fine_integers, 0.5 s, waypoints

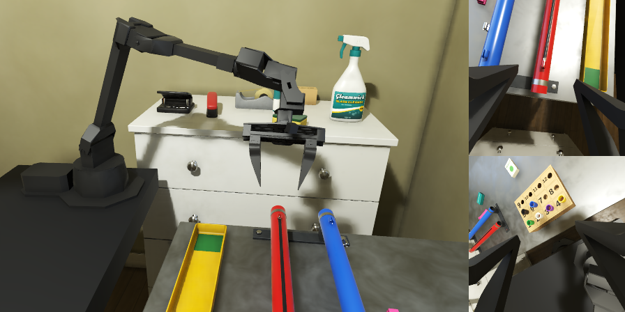R 227 -489 273, 51 17 -84, -33 -87 -37, 66. L 488 220 115, -8 -59 -80, -99 14 0, 66. Camera 403 -340 397, 0 92 -39, 100 1 3
22717,-48922,27274,-26984,6083,-6952,6600,48783,22006,11477,17028,-19700,5686,6600

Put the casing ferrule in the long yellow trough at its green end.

22714,-48922,27275,-26985,6082,-6947,6600,48922,21104,10825,17253,-19626,5762,3064
